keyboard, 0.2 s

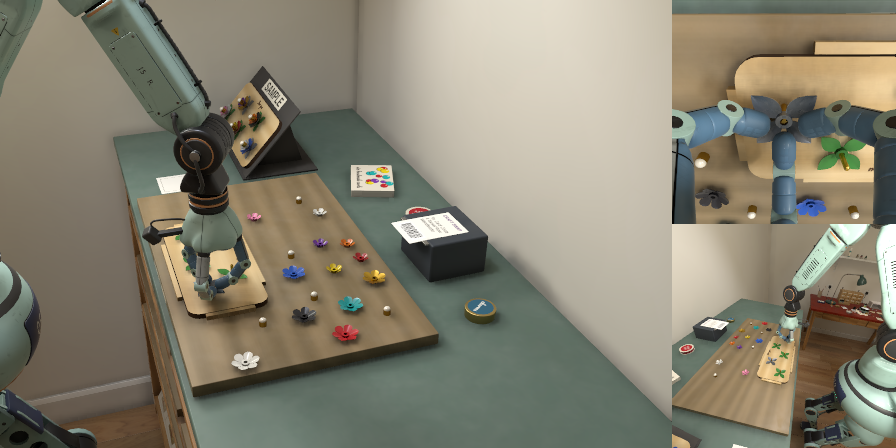R -185 712 1055, 0 100 0, 18 0 98, 15, tips 0 -20 133, 17 10 132, -6 3 133. Base. Camera 761, 0 49 87, 100 -1 0

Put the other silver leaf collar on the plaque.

> f9 x15
